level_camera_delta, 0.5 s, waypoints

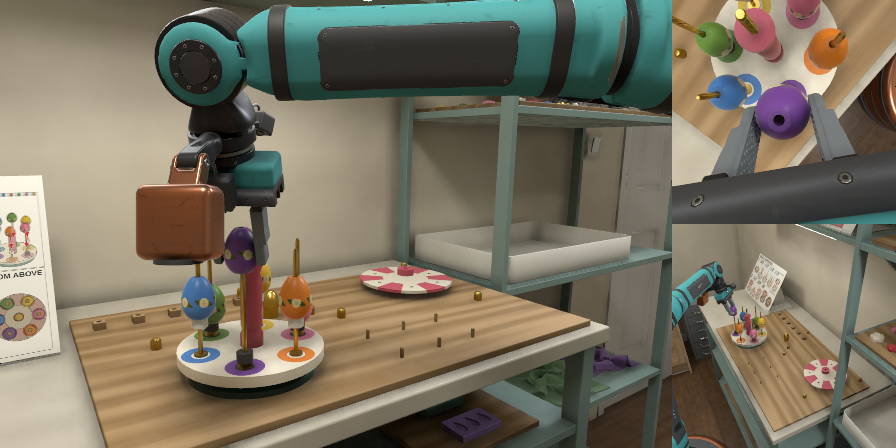R -112 126 576, 5 94 34, 99 0 -13, 42. Base. Camera 318, 0 16 99, 100 -1 0

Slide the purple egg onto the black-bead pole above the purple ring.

R500594500500500500495 B500500500
